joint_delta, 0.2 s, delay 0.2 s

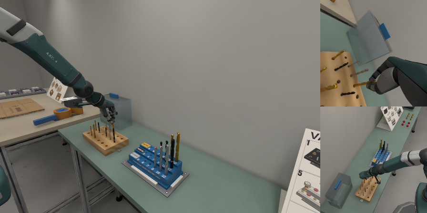R joints 8 16 123 -3 -22, 581 -69 115, 12 -25 -96, 98 17 7, 0, tips 15 36 124, 16 55 126, 6 44 70. Torso joints 618. Base. Camera 15 -613 460, 85 40 -33, 44 -90 2

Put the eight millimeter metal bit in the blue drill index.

R503458484558500500t501507498i501493498m500500496 B500500500
